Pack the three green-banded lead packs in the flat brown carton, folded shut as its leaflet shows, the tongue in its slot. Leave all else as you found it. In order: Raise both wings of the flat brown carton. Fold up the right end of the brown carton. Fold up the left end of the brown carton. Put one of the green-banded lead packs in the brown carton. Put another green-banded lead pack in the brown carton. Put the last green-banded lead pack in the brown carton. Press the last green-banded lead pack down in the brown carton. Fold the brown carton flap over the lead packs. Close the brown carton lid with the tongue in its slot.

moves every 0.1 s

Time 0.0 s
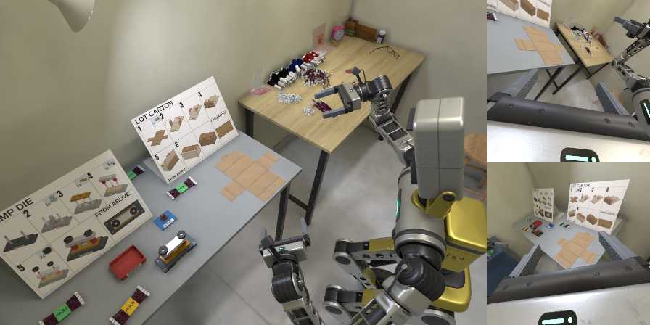C547 R567665474405530490491504600110e647709507 L530697370506531595593463506110e565736293

hold
R500498500 L500498500
R500493500e500493500 L500493500e500493500
R500486500e501486500 L500486500e501486500
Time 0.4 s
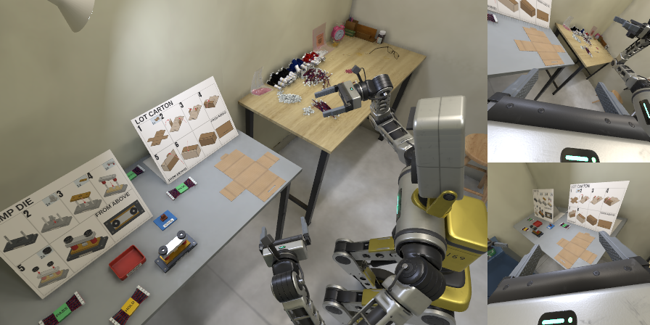C547 R567663474405530490491504600110e646707507 L530695370506531595593463506110e565735293

R500480500e501480500 L500480500e501480500
R500476500e498476500 L500476500e499477500
R500473500e496474500 L500473500e497475500
R500476500e498476500 L500475500e498477500
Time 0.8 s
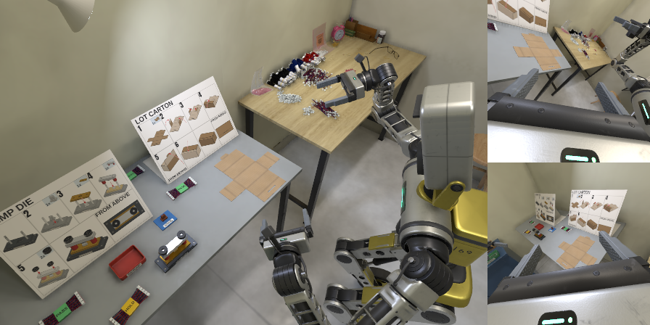C547 R567652474405531491491504600110e646697507 L530684370506531595593463506110e565725293

R500479500e500479500 L500479500e500479500
R500480500e501480500 L500480500e501480500
R500478500e500479500 L500479500e500479500
R500479500e500479500 L500479500e500479500
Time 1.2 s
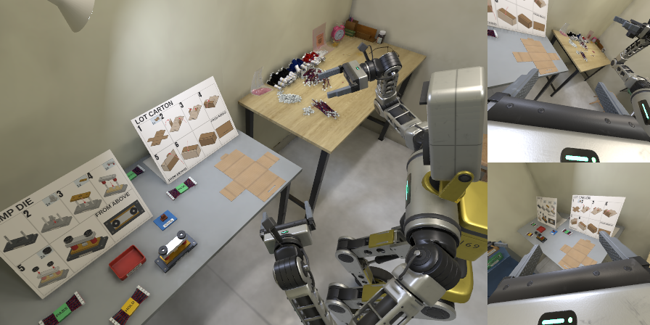C547 R567643474405530490491504600110e646688507 L530675370506531595593463506110e565715293

R500480500e500480500 L500480500e500479500
R500480500e501480500 L500481500e501480500
R500479500e500479500 L500479500e500479500
R500481500e501480500 L500480500e501480500
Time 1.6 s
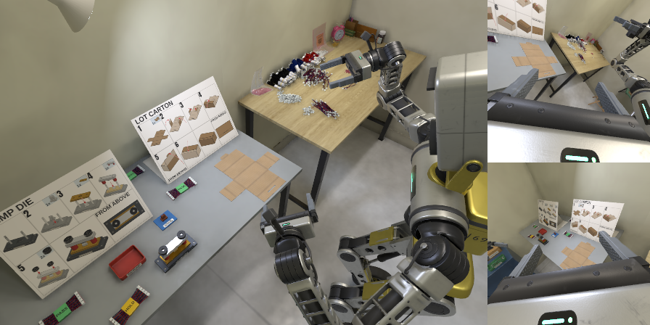C547 R567634474405530490491504600110e646679507 L530666370506531595593463506110e565706293

R500486500e504484500 L500485500e503483500
R500492500e504491500 L500493500e503491500
hold
hold
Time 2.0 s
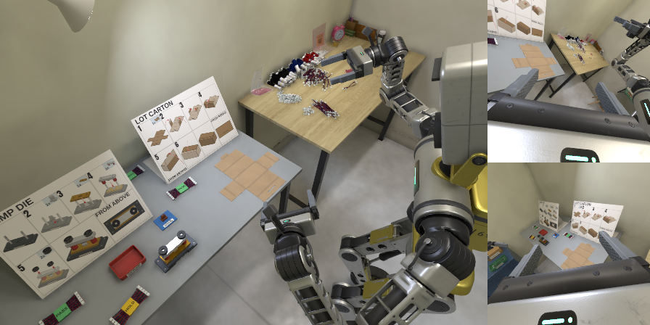C547 R567631474405530490491504600110e647675507 L530663370506531595593463506110e566702293

hold
hold
hold
B500500504
B500500516
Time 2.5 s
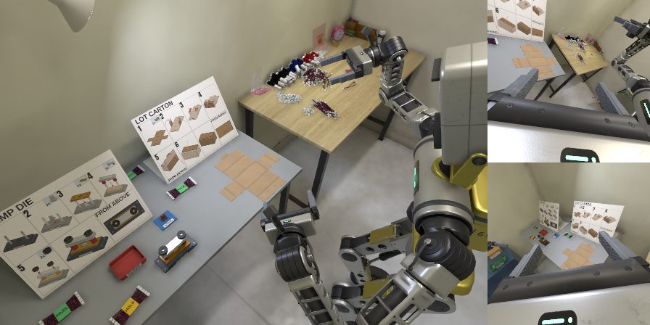C547 R566631473405530490490504599110e646675507 L531663369505531595593463507110e566702292

B500500532
R499500499 B500500547
R499500498 L500500499 B500500558
L500500499 B500500566
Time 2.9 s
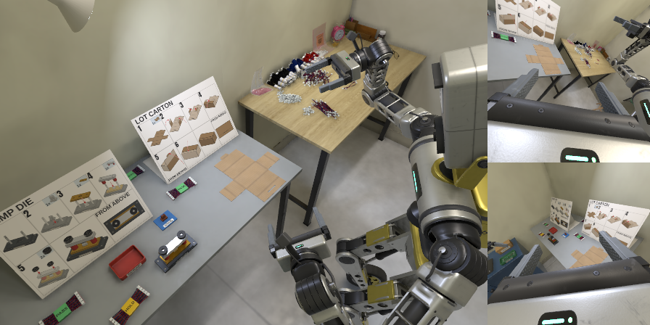C547 R553631460408530476476504597110e629675506 L533663352491531595590463521110e578702283

B500500570
L500499499 B500500570
B500500567
B500500560
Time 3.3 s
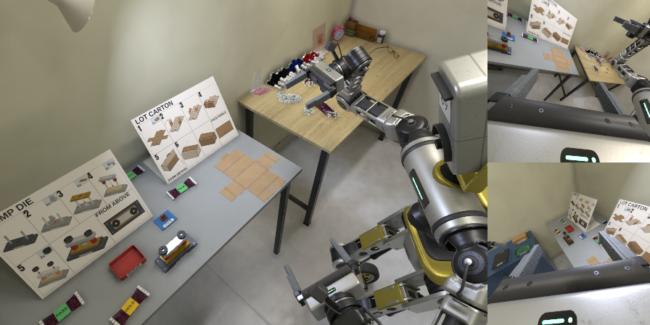C547 R538631438415531457456504590110e603675499 L541663328471531591584463539110e599702270

B500500549
L500500501 B500500535
R500500501 B500500519
L500500502 B502500506
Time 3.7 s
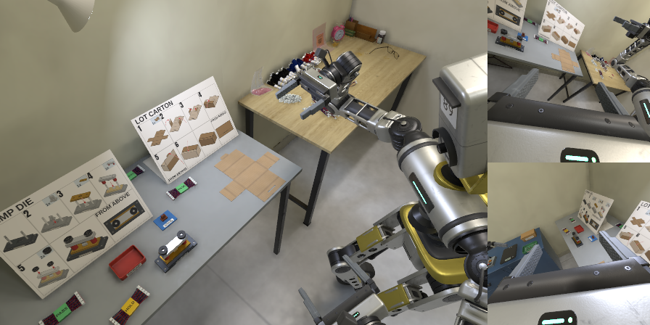C547 R533631428419531450448504586110e590675494 L546663319463531588580463547110e611702265

R500500502 L499500502 B509500500
B519500499
B530500500
B539500500
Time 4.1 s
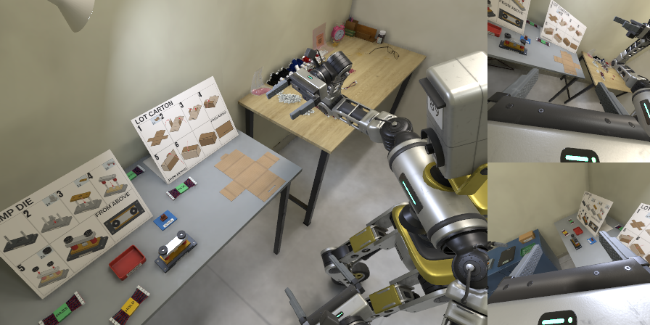C547 R526631428419530450448504586110e583675493 L538663319463531588580463546110e604702265

B548500500
B555500500
B561500500
B565500500
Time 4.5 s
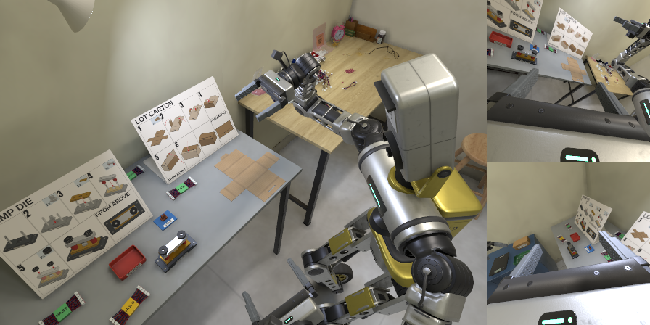C547 R499631425419530450449504586110e560675491 L512663317463531588580463546110e581702263

R500500500 B567500500
B567500501
B566500500
B564500500
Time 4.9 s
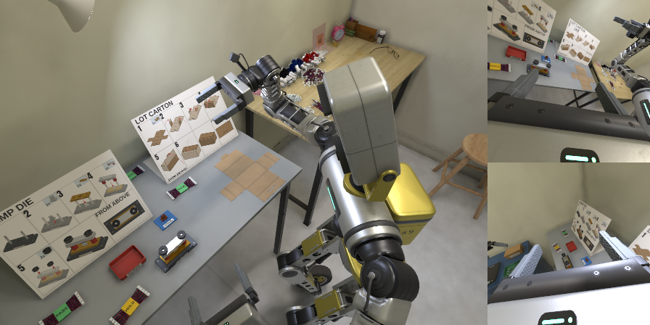C547 R470631423419530450448504586110e530675488 L483663314463531588580463546110e552702260

B559500500
B553500500
B546500500
B537500500
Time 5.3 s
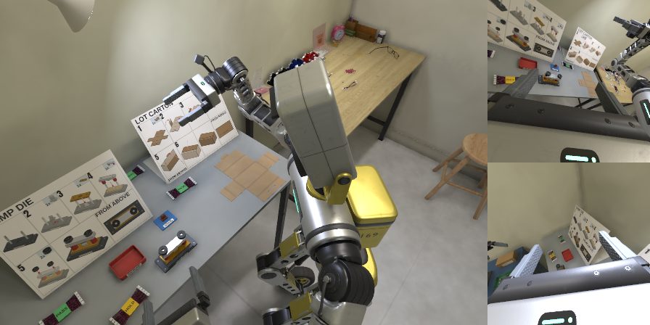C547 R447631421419531450448504586110e507675486 L460663312464531588580463546110e528702258

L501500500 B527500500
B517500500
hold
B501500495
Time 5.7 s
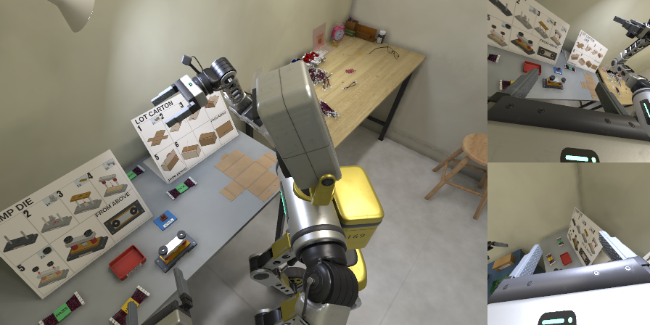C547 R441631420419531450448504586110e498675485 L454663311464531588580463546110e520702257

B499500487
B500500478
B501500469
L500500501 B501500460
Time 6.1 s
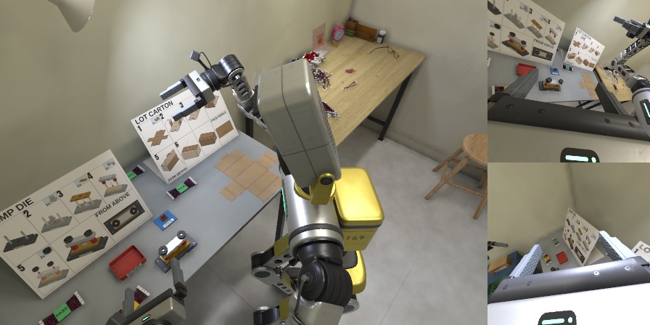C547 R446631428416530456455504589110e506675488 L450663319470531590584463540110e513702259

R500500501 B500500451
R501500501 B500500444
B500500438
L499500500 B500500432
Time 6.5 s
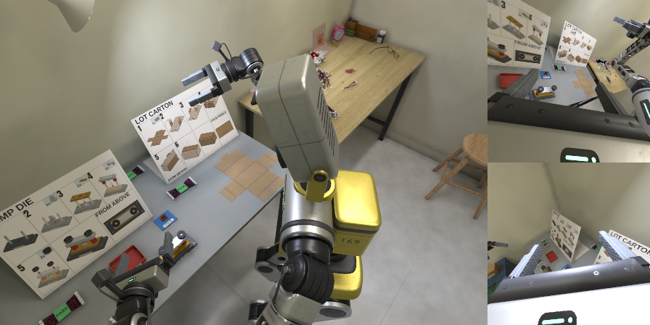C547 R458631447409530471471504596110e526675495 L443663338487531594589463525110e496702268

B500500427
R501500501 L500500501 B500500424
B500500421
B500500419
